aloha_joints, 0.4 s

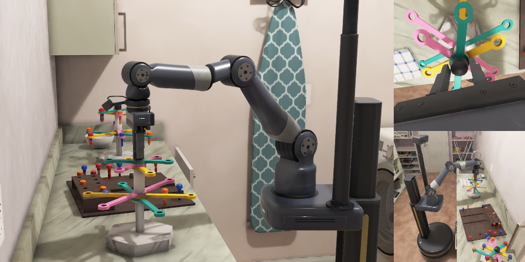R joints -31 49 35 1 96 -167, 568 312 276, 0 1 -100, 31 -95 -1, 39. Torso joints 594. Base. Camera 400 1821 633, 0 -98 -19, -100 0 0
[-0.545, 0.861, 0.604, 0.010, 1.675, -2.912, 0.35, 0.594, 0.000, 0.000, 0.000]

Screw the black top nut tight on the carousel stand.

[-0.545, 0.862, 0.602, 0.010, 1.677, -2.913, 0.00, 0.594, 0.000, 0.000, 0.000]
